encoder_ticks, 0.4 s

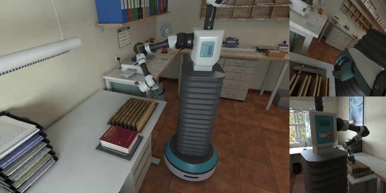R joints -47 76 118 99 -94 -131, 27 -395 156, -34 9 -94, -83 45 34, 26, tips 14 27 125, 24 67 125, 6 67 125, -10 40 66, -21 39 59. Torso joints 439. Base. Camera 1267 -225 864, -84 -17 -51, -18 98 -4
1518,2912,3387,3172,975,563,26,14,27,125,24,67,125,6,67,125,-10,40,66,-21,39,59,439,0,0,2048

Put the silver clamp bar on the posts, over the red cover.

1525,2903,3386,3169,965,566,26,15,26,125,24,67,126,6,67,125,-10,41,67,-21,39,59,439,-104,-9,2059
